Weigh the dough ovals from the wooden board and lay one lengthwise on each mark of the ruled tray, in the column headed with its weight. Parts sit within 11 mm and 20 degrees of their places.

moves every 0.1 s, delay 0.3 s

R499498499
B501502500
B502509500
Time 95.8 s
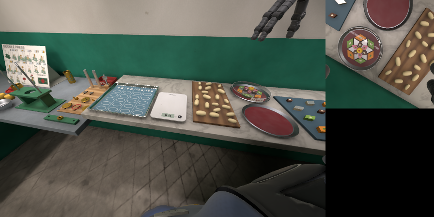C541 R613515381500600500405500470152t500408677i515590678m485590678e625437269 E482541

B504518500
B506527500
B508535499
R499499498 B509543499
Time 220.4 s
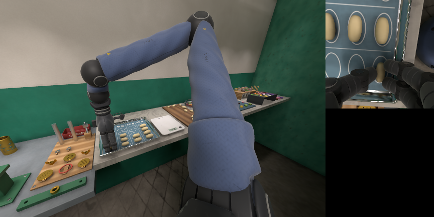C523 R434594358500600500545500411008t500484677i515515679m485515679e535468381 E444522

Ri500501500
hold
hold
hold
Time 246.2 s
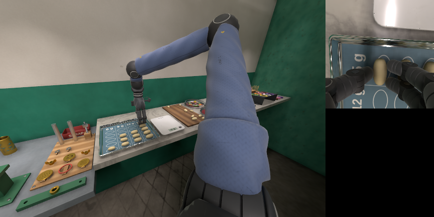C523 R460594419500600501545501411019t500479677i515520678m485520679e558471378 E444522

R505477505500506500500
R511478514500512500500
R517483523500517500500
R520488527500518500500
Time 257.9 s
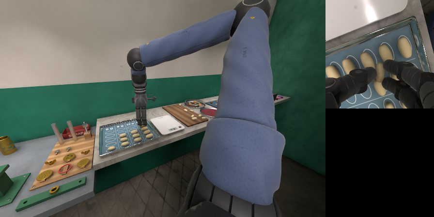C523 R464581390501600500509500400008t500484676i515514678m485514678e566462367 E444522

R454506468499486501500e459507518
R457509470499486501500e459506515
R463515474499488501500e462512518
R470520478500490501500e469525528
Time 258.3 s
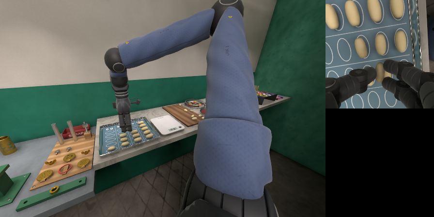C523 R442583375502600500531500405008t500484676i515514678m485514678e547462373 E444522

R483521487500494502500e482531530
R494517495e494524522
R500509499499500501500
hold
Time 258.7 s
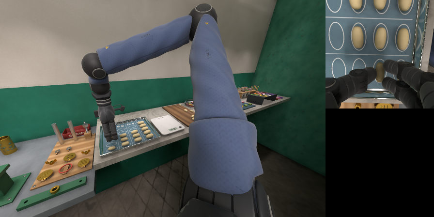C523 R430592366501600501545500411008t500484676i515514678m485514678e533469382 E444522

hold
hold
hold
hold
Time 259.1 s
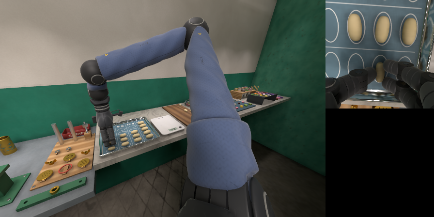C523 R429594366500600500545500411008t500484676i515514678m485514678e532472384 E444522

R501499499
hold
hold
R500499499
hold
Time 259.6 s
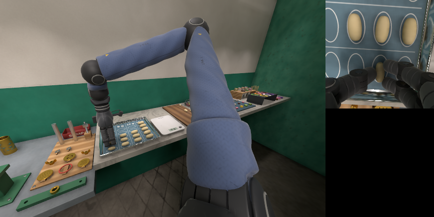C523 R429595366500600500545500411008t500484676i515514678m485514678e532472384 E444522

hold
Rt500502499i500498499m500498499
Rt500501500i500499500m500499500
Rt500499500i500501500m500501500
Rt500498500i500503500m500503500
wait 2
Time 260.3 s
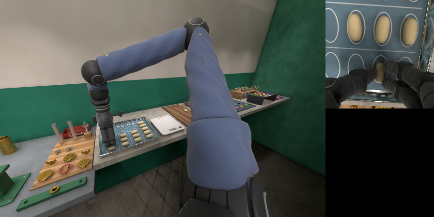C523 R429595366500600500545500411009t500483677i515515678m485515679e532472384 E444522

hold
hold
R501488499500499500500t500494500i500506500m500507500
R504478502500498500500m500506500
